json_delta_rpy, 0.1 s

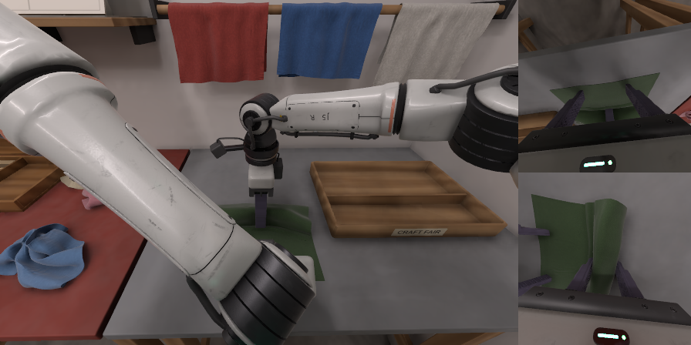R 509 -4 19, 0 0 -100, 100 0 0, 52. L 370 -5 18, 53 0 -85, 0 100 0, 99. Base. Camera 156 0 413, 80 0 -60, 0 -100 0

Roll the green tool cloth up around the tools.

{"right": {"position": {"x": -0.2, "y": 0.3, "z": 0.5}, "rotation": {"roll": 0.0, "pitch": 0.3, "yaw": 0.2}, "grip": 0.40}}
